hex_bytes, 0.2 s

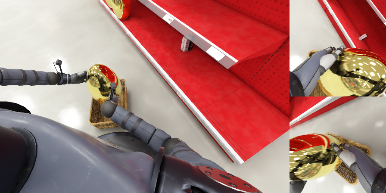R -273 618 430, -79 32 51, 56 72 41, 34, tips 69 87 86, 33 132 108, 6 141 115, -21 132 109, -46 111 96. L -345 604 545, 91 35 -22, -7 -38 -92, 32, tips 69 -88 86, 32 -131 109, 6 -140 115, -21 -132 109, -46 -111 95. Camera 889, -5 82 56, 100 6 0

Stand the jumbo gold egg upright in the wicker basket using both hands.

7358EB859800800800CE88008008008008008008008008008008008008008008006EB77A8737F6804807B1880080080080080080080080080080C807803800800800
